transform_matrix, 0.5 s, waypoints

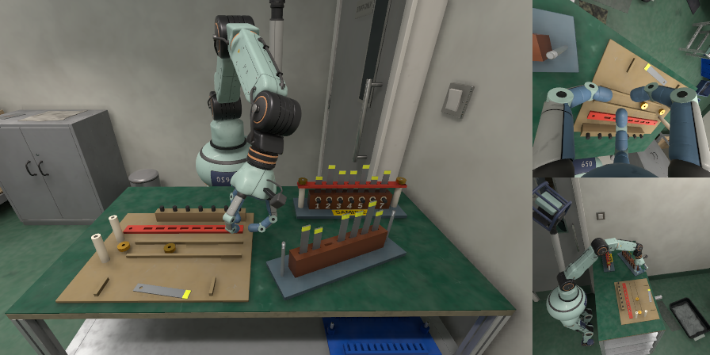R 618 102 146, 16 -29 -94, -5 -96 29, 29, tips 0 -22 133, 19 11 132, -19 12 132. Base. Camera 1038 148 493, -88 2 -47, 2 100 0
matrix: 0.985 -0.052 0.164 0.618 -0.002 -0.956 -0.292 0.102 0.172 0.287 -0.942 0.146; gripper: 0.029; thumb: 0.000 -0.022 0.133; index: 0.019 0.011 0.132; middle: -0.019 0.012 0.132
base: 0.000 0.000 0.000

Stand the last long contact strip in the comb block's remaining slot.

matrix: 0.818 -0.574 0.040 0.649 -0.547 -0.798 -0.254 0.001 0.178 0.186 -0.966 0.096; index: 0.019 0.012 0.132
